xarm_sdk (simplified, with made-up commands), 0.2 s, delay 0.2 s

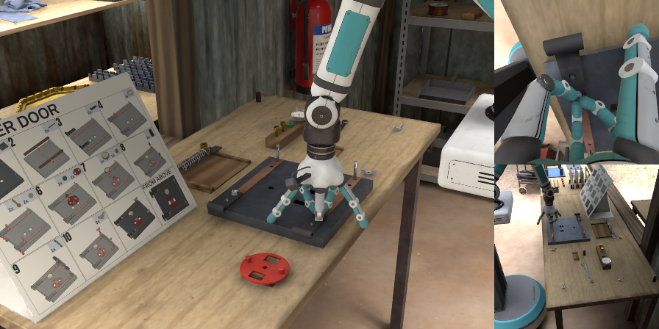R 420 146 41, 0 0 -100, 42 -91 0, 9, tips 0 -12 133, 103 -34 138, 8 10 133, -7 10 133, -96 -31 142. Base. Camera -25 1143 704, 48 -76 -44, -85 -52 -3
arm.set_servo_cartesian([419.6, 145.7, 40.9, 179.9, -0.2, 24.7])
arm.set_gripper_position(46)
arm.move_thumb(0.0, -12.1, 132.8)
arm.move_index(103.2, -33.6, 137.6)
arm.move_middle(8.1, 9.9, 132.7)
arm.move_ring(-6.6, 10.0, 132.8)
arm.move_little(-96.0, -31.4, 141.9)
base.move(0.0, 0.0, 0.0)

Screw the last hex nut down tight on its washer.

arm.set_servo_cartesian([420.9, 145.7, 39.2, 179.8, 0.0, 12.9])
arm.set_gripper_position(0)
arm.move_thumb(0.0, 10.0, 110.8)
arm.move_index(96.1, -31.4, 141.8)
arm.move_middle(-6.9, -7.1, 112.7)
arm.move_ring(4.4, -8.0, 114.9)
arm.move_little(-95.0, -30.4, 142.9)
